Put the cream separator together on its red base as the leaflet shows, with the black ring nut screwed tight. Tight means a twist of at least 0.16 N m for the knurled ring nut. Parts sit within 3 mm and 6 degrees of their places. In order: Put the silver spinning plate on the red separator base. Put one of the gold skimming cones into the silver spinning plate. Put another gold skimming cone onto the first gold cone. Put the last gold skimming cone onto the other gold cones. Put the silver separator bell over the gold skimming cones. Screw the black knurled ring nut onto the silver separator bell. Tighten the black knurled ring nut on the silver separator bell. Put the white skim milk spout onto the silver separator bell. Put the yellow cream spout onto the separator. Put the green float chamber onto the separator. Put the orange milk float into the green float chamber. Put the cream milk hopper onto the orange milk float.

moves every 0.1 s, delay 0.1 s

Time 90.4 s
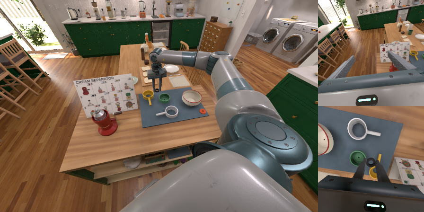C549 R495636409500600501405500470035e571562374 L363529289469547583594503534128e348550177 E464548

R435478459500477500500
R435479459500477500500
R434481458500477501500
R434483458500478501500
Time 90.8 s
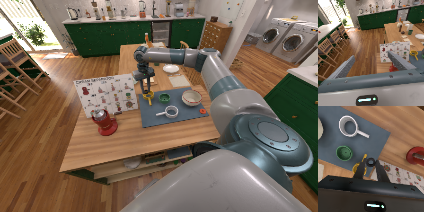C549 R475629397500600500415501448035e556560376 L363529289469547583594503534128e348550177 E464548

R434484458500478501500
R434484458500477500500
R434485458500477500500
R434487457500477500500
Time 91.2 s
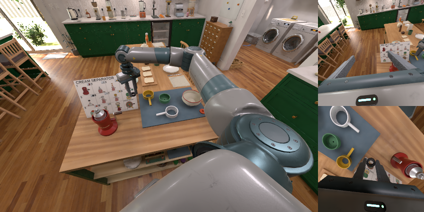C549 R454624384500600500430500429035e537558376 L363529289469547583594503534128e348550177 E464548

R434488458500477501500
R434489458500478501500
R434490458500478501500
R435491458500479501500
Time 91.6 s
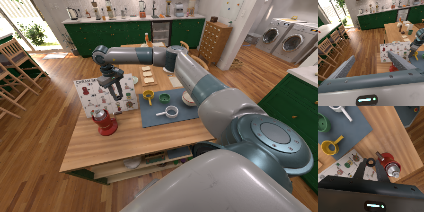C549 R436621373500600500446500416035e522557373 L363529289469547583594503534128e348550177 E464548

R437493459500483501500
R443496463500487501500
R454499470500492501500
R466502478
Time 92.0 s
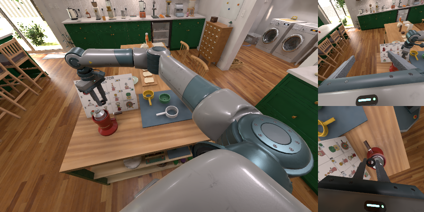C549 R414619360500600500465500406035e498556363 L363529289469547583594503534128e348550178 E464548

R481505487
R491507493
R498507497
R500505499
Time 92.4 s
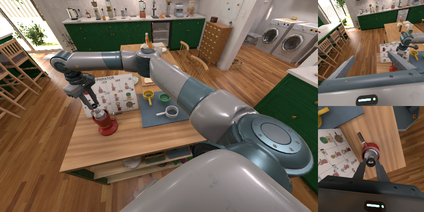C549 R408621355500600500468500405035e493557360 L363529289469547583594503534128e348550178 E464548

R501503500
R501502499
hold
hold
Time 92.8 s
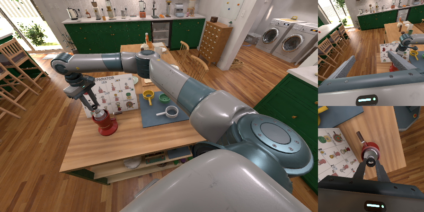C549 R407622355500600500467500405035e493557360 L363529289469547583594503534128e348550178 E464548

R502499500
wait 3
R502499500
R503499501
hold
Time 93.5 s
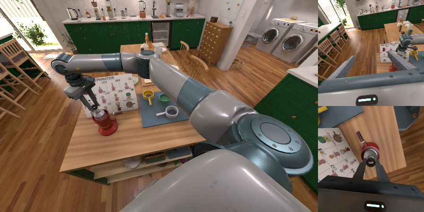C549 R407623355500600500467500405035e493557360 L363529289469547583594503534128e348550178 E464548

hold
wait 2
R502505499
R502511499
R502515499
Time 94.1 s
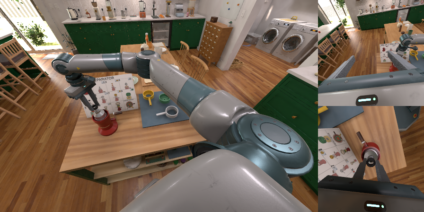C549 R408623355500600500467500405035e493558360 L363529289469547583594503534128e348550178 E464548

R502514500501503500500
R502509500501521500500
R502504499500543500500
R501501499500561500500
